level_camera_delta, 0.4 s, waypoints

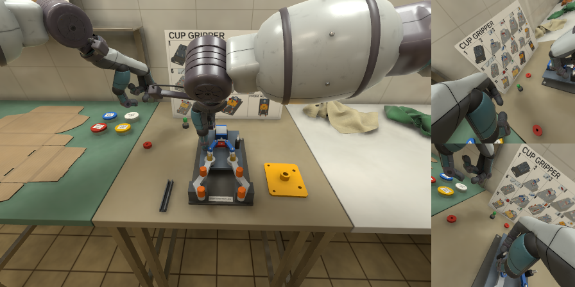R -28 327 459, 1 100 -1, 3 1 100, 8, tips 22 37 153, 24 76 155, 9 56 79. L -232 267 563, 0 100 0, -52 0 -85, 8, tips 24 -38 133, 26 -78 136, 8 -54 93. Base. Camera 391, 0 60 80, 100 0 0

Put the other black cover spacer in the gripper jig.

R500475500500500500504t500497501i500501500m500499501 L500500500500500500499t500500500i500500500m500500500
